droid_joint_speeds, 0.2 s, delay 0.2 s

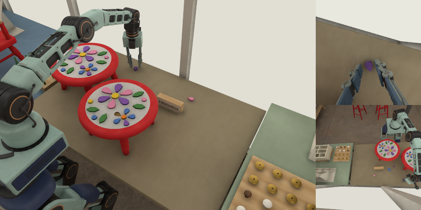R joints -9 78 -10 35 10 68 -28, 721 76 40, 0 -1 -100, 52 -86 1, 36. Torso joints 323. Base. Camera -166 -657 917, 57 38 -73, 54 -84 -1

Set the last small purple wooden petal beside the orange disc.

[0.01, 0.12, 0.01, -0.13, 0.00, 0.01, 0.01, 0.74, 0.001, 0.000, 0.000, 0.00]
